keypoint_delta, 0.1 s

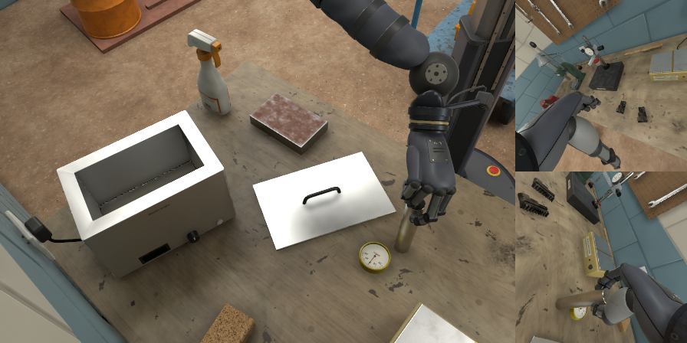R 206 684 394, -29 94 -18, 19 -13 -97, 22, tips 16 27 124, 23 65 125, 6 65 125, -9 40 59, -21 40 54. L 561 489 355, 0 100 0, -5 0 100, 96, tips 15 12 123, 21 -106 124, 4 -106 125, -13 -107 122, -28 -104 102. Camera 827, -8 81 58, 100 9 0

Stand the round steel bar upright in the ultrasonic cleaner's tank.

R499499501503499485498502513t502526491i498485495m499486494r500501498l500500498 L500500500
